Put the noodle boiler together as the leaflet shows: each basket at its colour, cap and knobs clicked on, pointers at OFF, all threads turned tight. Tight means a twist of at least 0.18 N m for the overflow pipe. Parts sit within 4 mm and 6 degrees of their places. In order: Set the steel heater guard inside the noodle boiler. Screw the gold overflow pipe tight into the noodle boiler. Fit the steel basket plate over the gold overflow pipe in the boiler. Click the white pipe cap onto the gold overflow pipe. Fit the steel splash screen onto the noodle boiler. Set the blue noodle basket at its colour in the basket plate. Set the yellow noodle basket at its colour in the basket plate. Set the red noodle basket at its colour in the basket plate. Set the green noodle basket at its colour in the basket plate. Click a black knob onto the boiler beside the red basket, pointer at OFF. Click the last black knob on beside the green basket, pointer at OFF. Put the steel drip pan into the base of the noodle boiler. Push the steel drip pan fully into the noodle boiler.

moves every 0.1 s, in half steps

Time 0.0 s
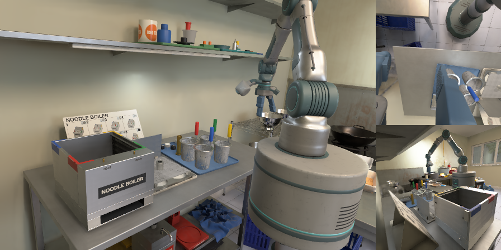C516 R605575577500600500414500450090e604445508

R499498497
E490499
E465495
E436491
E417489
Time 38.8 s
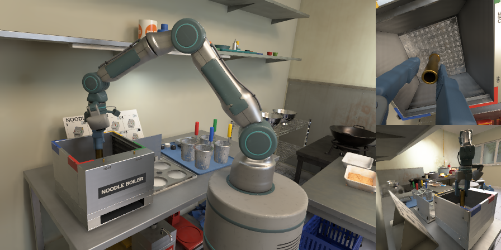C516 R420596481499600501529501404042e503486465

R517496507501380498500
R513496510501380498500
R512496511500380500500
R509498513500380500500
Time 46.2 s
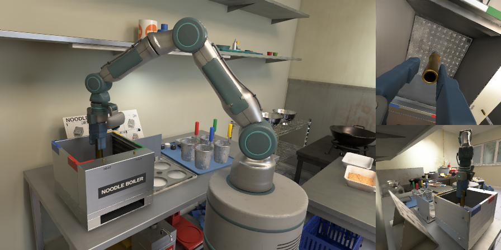C516 R421596482500600500581501441042e504486465

R509498513500380500500
R506496515500380500500
R503496516500380500500
R500496514502380500500
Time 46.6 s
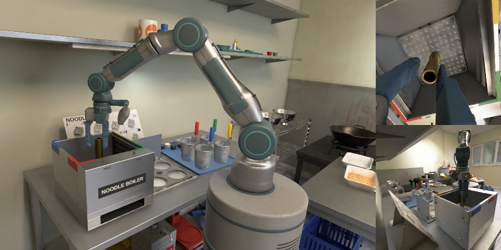C516 R422596486500600499597500524042e504486467

R497498512502382500500
R493498510500390500500
R495498503500428500500
R499498498500472500460
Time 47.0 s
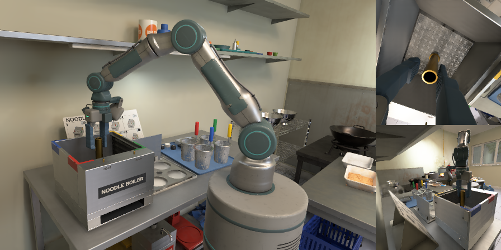C516 R421596488501600499556500583042e502487468

hold
R501496497
R501496497
hold
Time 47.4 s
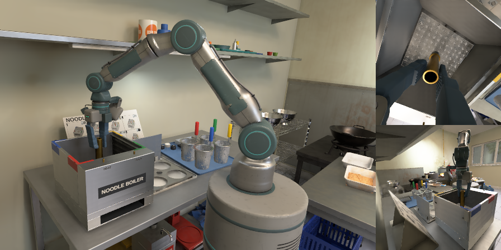C516 R421596487501600499555500584027e502487468

hold
R502496499501508502500
R504496495501548502500
R508498490501592502500
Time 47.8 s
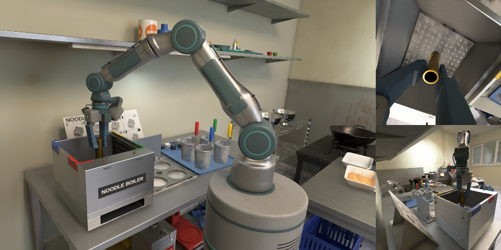C516 R421596487501600500565500576027e503487468

R508498488501616502500
R506498487502620501500
R502498487499620502500
R501498488500620502500
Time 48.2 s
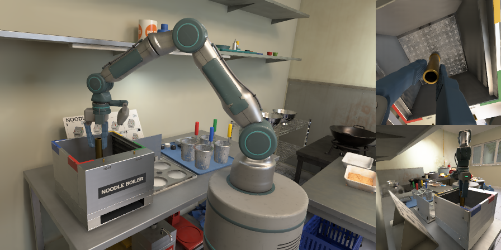C516 R422596484500600500600500502027e504486466

R498498490500622502500
R496498491500622502500
R492498492501620502500
R492498496500620503500
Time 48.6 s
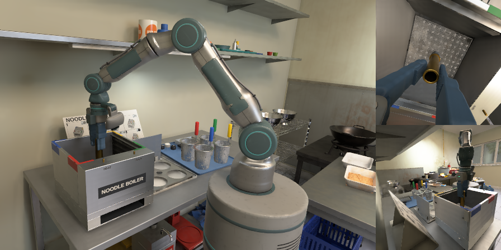C516 R421597482501600501567500425027e503487465

R491498498500620503500
R491498500501622503500
R492498504502622501500
R494498505502620502500
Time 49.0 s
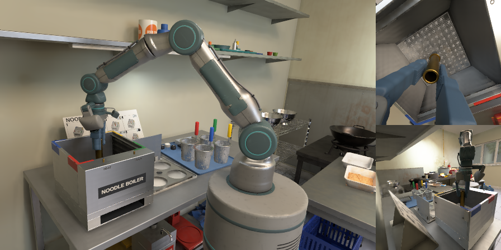C516 R418597481501600501486501401027e501488465

R495498509502620502500
R497498510503622501500
R500498512500622500500
R501498513500620500500
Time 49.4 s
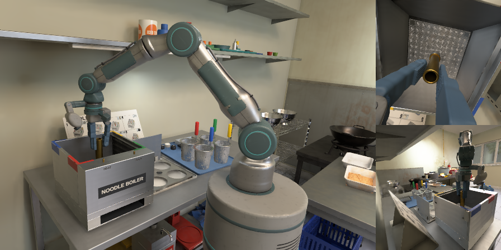C516 R416597483501600501416501446027e499490466

R504498512500620500500
R507498511500622500500
R510498512500622500500
R513498511500620500500
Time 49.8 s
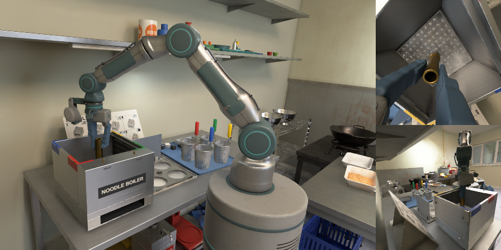C516 R415597486501600500404501529027e499490467

R515498508500620500500
R515498506500620500500
R517498504500620500500
R516498502500612500500
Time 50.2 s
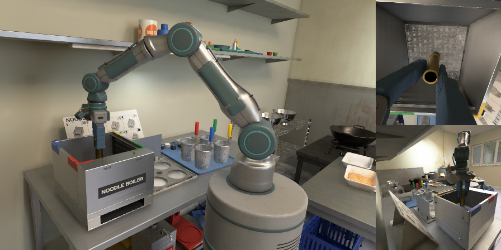C516 R417597488501600499460501592027e500489468

R512498499500574500500
hold
hold
hold
R504496496500500500514
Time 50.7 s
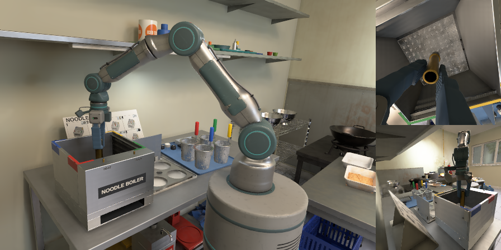C516 R419597488500600499491501600027e501489468

hold
hold
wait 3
R504496498
R504496500
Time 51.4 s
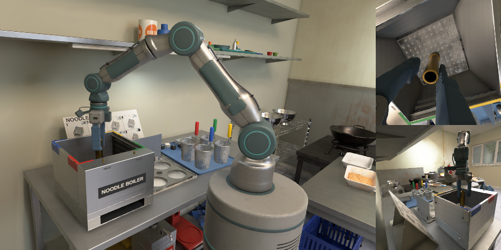C516 R419597488500600500491500600041e501489468

R500496502500476500500
R494496499500434500500
R490498497500402498500
R490498493501390498500
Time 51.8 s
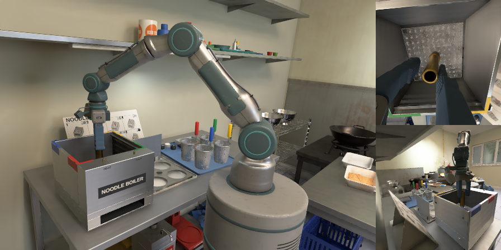C516 R417597488501600500453501588041e500490468

R491496491500388500500
R495496488499388502500
R497498487500390500500
R500498487500390500500
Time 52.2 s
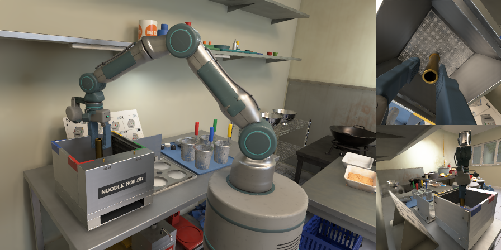C516 R415597486501600501404501527041e498491467

R502498485500388500500
R505496486500388500500
R508496485500390500500
R511496487498390499500
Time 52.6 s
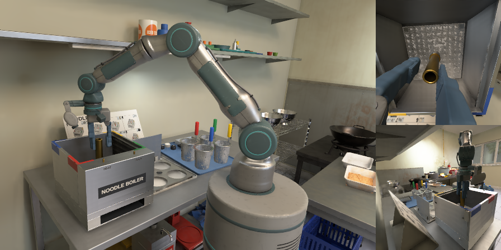C516 R415597483501600501414501450041e499490466

R513496489498390499500
R514496491500388500500
R515498494500388500500
R516498497500390500500
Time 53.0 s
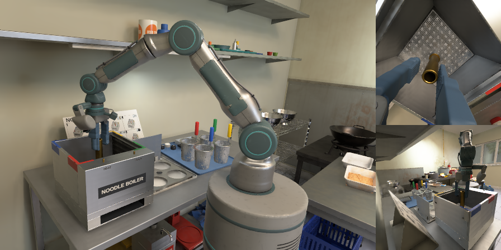C516 R418597481500600501477501403041e501488465

R515498501500414498500
R508496504500456500500
R504496504500488500460
hold
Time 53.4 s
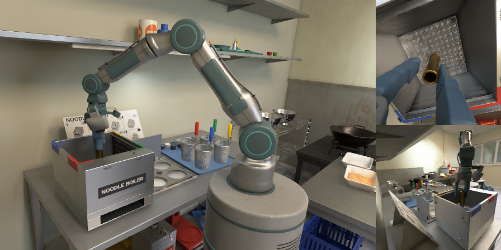C516 R419597481500600501516501401039e502487465

hold
hold
R500498502502526500500
R495498503502568500500
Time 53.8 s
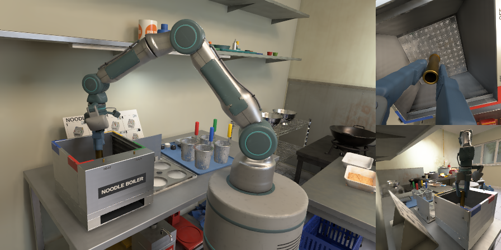C516 R419597481500600500510500401027e502488465

R491498505502600500500
R492498506502612500500
R494498510502614500500
R496498511502614499500
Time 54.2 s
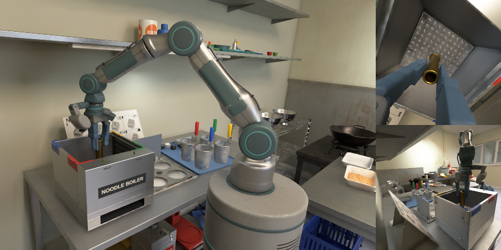C516 R417597482501600500440501420027e500489466

R500498513502614499500
R501498514503612500500
R504498514503612499500
R506498515502614501500
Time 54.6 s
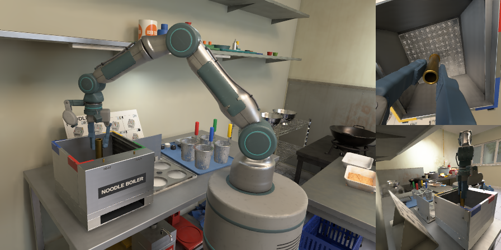C516 R415597484501600500401501487027e499490467

R510498514500614500500
R513498513500614500500
R515498510500612500500
R515498508502612499500
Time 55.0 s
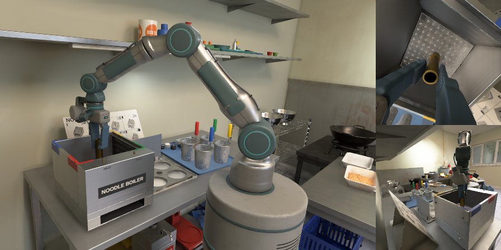C516 R416597487501600500421501562027e499490468

R518498504502616499500
R516498500500616500500
R516498500500592500500
R511498497500548500500
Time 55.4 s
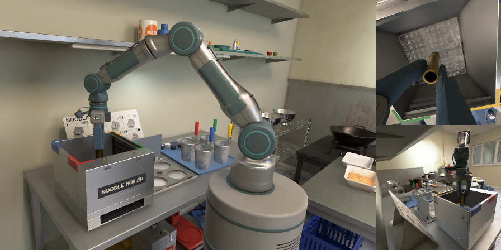C516 R418597488500600500485500599027e501489468

hold
R504498496
hold
R504496496500504500517
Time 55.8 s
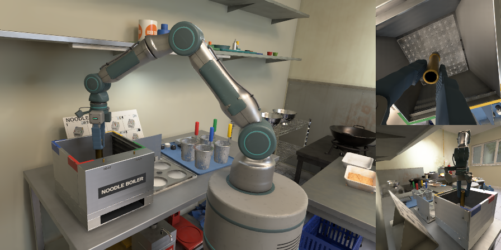C516 R419597488500600500490500600027e501489468

hold
hold
hold
R502498496
hold
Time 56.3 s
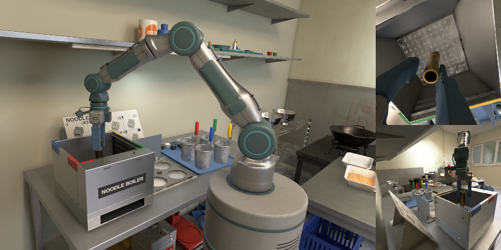C516 R419597488500600500491500600044e501489468

R502494498
R502490502
R502472504
R502450504
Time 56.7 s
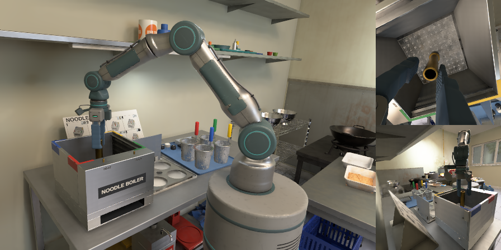C516 R419594489501600500492500600044e501488468

R506436505500500500500
R511434507
R524444522500500500540
R542456542500502500540
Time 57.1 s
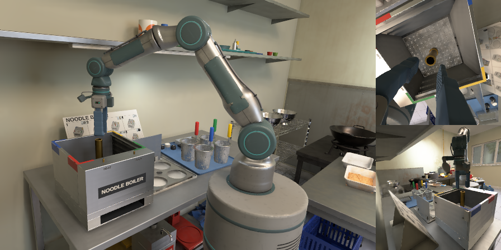C516 R422582492500600500492500600044e507484468

R566474564502502500540
R583488582504504500540
R595502592506504500523
R599514598506504498500
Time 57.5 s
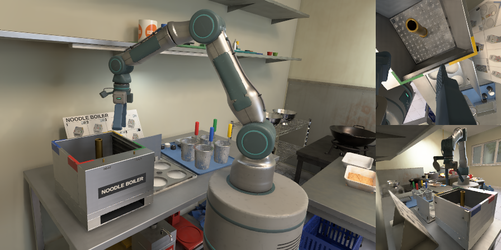C516 R439581509500600502494498600090e517478472

R597528597506504498500
R594540595506506498500
R589556588508506500500
R582574582508506500500
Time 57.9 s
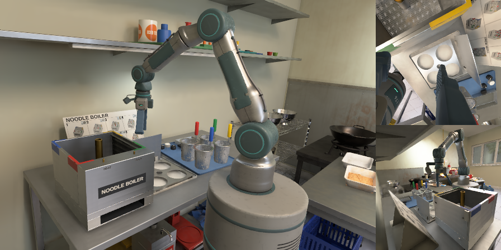C516 R457591528500600506498494600090e525476479

R575590575508506500500
R567600572508506498500
R560602564
R551598553506502500500
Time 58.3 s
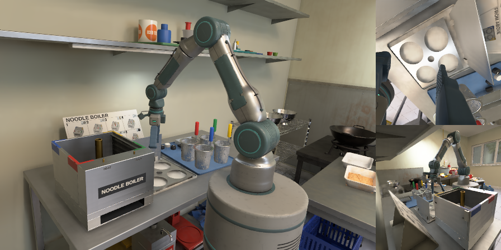C516 R470611543501600509501491600090e523481489

R541586539506502500500
R530572526
R518554516504502500500
R510536510
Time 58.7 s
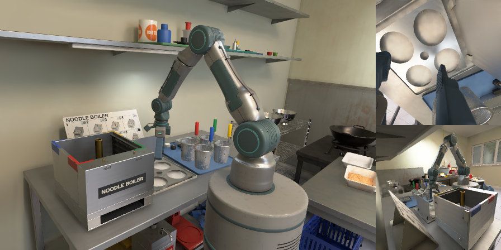C516 R476625548501599512503488599090e519487498

R506518504
hold
hold
hold
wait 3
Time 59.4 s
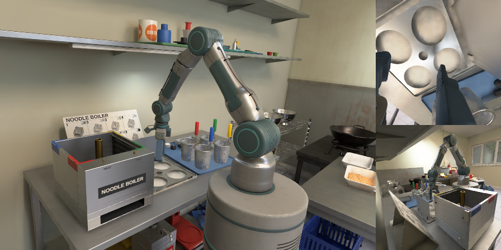C516 R476627548501599512503488599090e518488499

R502510498
R502526498
R500548498
R500560500
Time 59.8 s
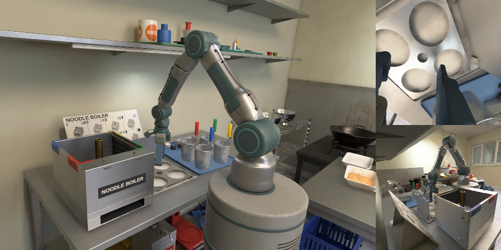C516 R476634548501599512503488599090e515491501

R500562498
R502554498
R502546498
R502540500500500502500
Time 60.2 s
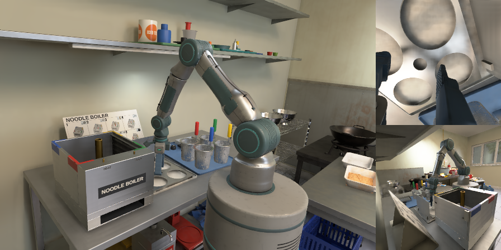C516 R476646548501599512503488599090e510499506

R502532500
R502522498
hold
R502500498
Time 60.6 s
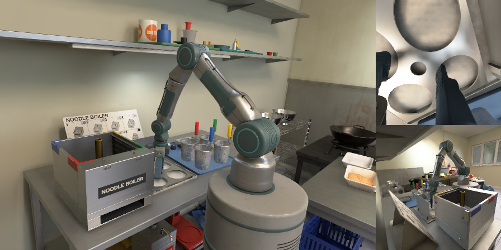C516 R475650548500599512503488599090e508502508

hold
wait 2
R502498496
R504498494500502500460
R504498494500502500460
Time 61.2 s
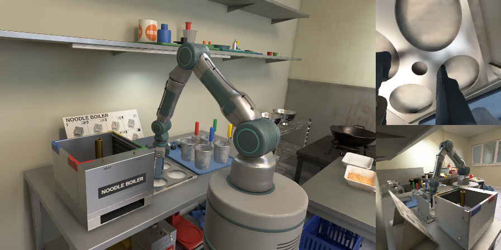C516 R476650548500599512504488599084e508502508

R502496496500500500460
R502498498500500500460
R502496498500500500490
R502484500500500500490
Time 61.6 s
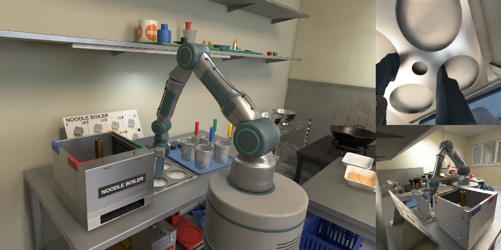C516 R476650547500599512503488599076e508502508

R504466500500500500490
R510436496500496500500
R518410490500490500500
R526390486500484500500
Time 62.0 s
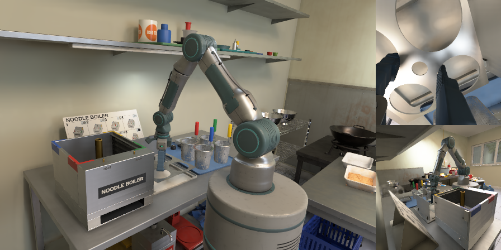C516 R478636546500599513498487599076e513494503

R533384485498480500500
R531382488498474500500
R525380493498470500500
R515378496500466500500
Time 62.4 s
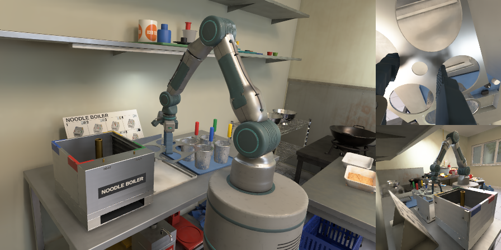C516 R483612544497599512479488597076e528479491

R503378495498464498500
R488384490499462498500
R473392481500460500500
R454410466500460500500
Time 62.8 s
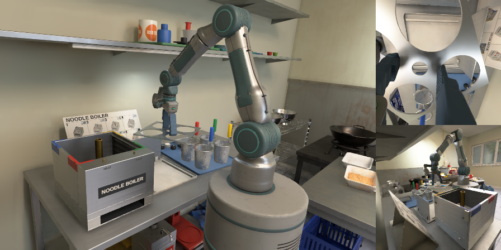C516 R480590541494599511452488587076e538472480

R436428451499460502500
R420448439497458501500
R413460429497454500500
R409472425500454500500
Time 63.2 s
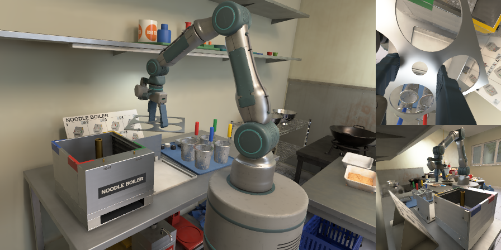C516 R463580529492599509427488568076e537470475

R407478423499454501500
R407484423498456501500
R407488423498456501500
R408492423498458501500
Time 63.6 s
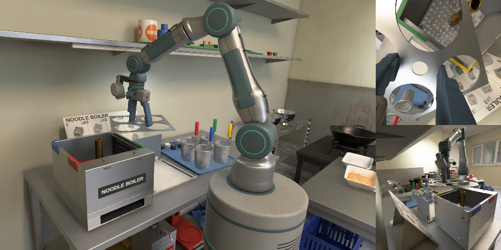C516 R444578513490599506410488541076e529473472

R409494423498460501500
R407500424498464501500
R408504423498468501500
R411512426498472502500
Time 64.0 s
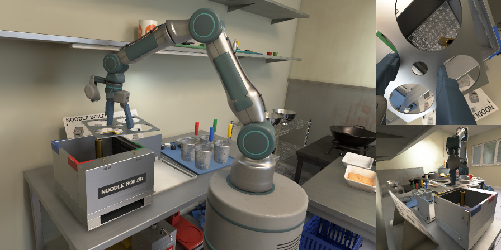C516 R424579497489599503402489517076e517478469

R420518433498474502500
R437526445498480502500
R453530459500486500500
R471526473500492500500
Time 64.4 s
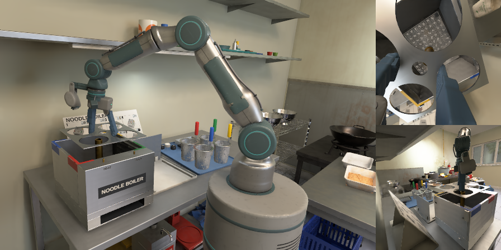C516 R411585487489599501401489504076e506484467

R484516484
R494504492
hold
hold
hold
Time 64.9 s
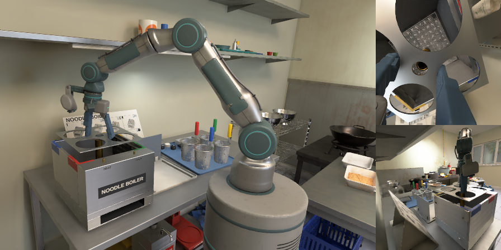C516 R409587485488599500401488504076e503486466

hold
R500500496502498500500
R498504494
R500506494504498498500
R502506498506498498500
